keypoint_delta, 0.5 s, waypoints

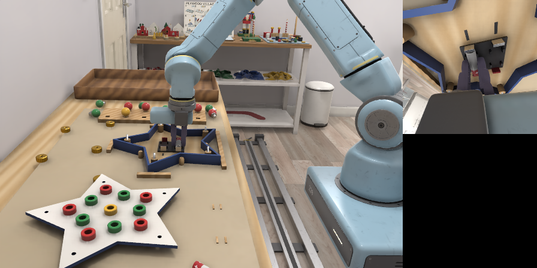R -39 383 870, -1 100 0, -100 -1 -3, 12. Base. Camera 1181, 1 38 92, 100 -3 0

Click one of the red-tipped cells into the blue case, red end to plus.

R499509500490499500515500501 B500500500
